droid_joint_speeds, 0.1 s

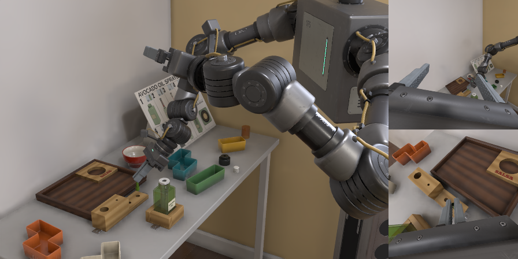R joints 66 32 -121 83 -1 -38 -72, 626 -219 838, 68 15 -72, 21 -98 0, 7. L joints 51 59 -18 111 -48 27 -123, 539 248 1374, 35 -93 -7, -86 -29 -41, 110. Torso joints 875. Camera 624 1218 1646, -12 -91 -40, -99 13 1

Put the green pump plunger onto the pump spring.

[0.37, 0.18, 0.16, 0.74, -0.53, -0.32, 0.20, 0.96, 0.01, 0.00, -0.01, -0.01, -0.01, 0.00, 0.00, 0.00, -0.003]
